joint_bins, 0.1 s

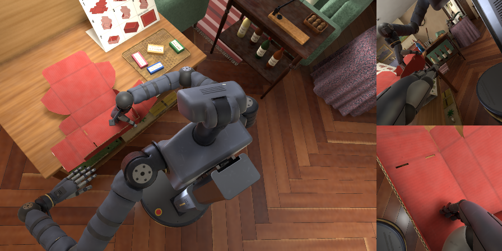R joints 66 -6 -85 89 58 -91 57, 367 154 823, -37 -25 -89, 73 52 -45, 96, tips 16 -9 123, 21 106 124, 4 106 125, -13 107 121, -28 104 102. L joints -61 56 39 89 131 -85 -117, 196 466 767, 9 -36 -93, -21 90 -37, 28, tips 55 -104 74, 26 -141 100, 4 -153 102, -17 -145 97, -40 -123 85. Torso joints 645. Base. Camera -81 271 1917, 24 -32 -91, -52 -84 16

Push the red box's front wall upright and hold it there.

128 128 128 128 128 128 128 255 128 128 128 128 128 128 128 128 128 128 128 128 128 128 128 132 124 128 133 123 128 133 75 128 128 128 128 128 128 128 128 128 128 128 128 128 128 128 128 128 128 128
